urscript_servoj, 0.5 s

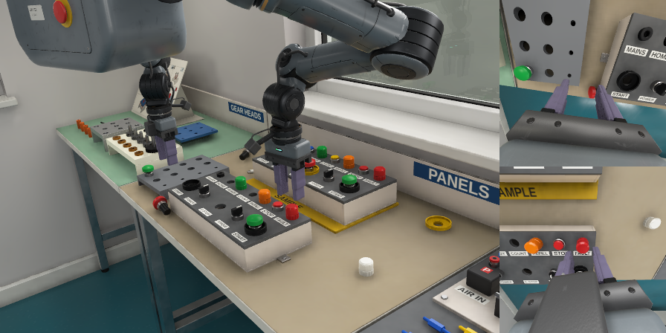R joints 55 40 -93 117 -78 -36 168, 294 -157 129, 0 0 -100, -7 -100 0, 38. L joints 79 59 -124 120 -52 -26 -51, 299 291 124, 1 0 -100, -26 -97 0, 51. Torso joints 590. Base. Camera -474 -803 601, 66 66 -37, 67 -73 -10
servoj([0.9572, 0.6935, -1.6188, 2.0410, -1.3692, -0.6206, 2.9363]) # right
rq_move(152) # right
servoj([1.3703, 1.0226, -2.1661, 2.0944, -0.9106, -0.4545, -0.8854]) # left
rq_move(117) # left
set_torso([0.590])
set_base([0.000, 0.000, 0.0000])

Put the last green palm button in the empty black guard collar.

servoj([0.9590, 0.6934, -1.6182, 2.0437, -1.3731, -0.6192, 2.9404]) # right
servoj([1.3439, 1.2574, -2.1472, 1.8957, -0.8193, -0.2941, -1.2846]) # left
set_torso([0.589])
